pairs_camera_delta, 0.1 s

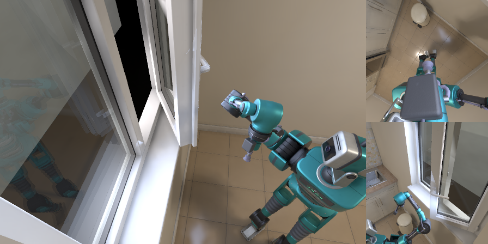R 215 126 738, -19 83 52, -60 -52 60, 40. Camera 1964, -3 -64 -77

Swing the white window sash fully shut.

position x=+3 y=-31 z=+4 rotation rx=-6.3 ry=-3.7 rz=+4.6
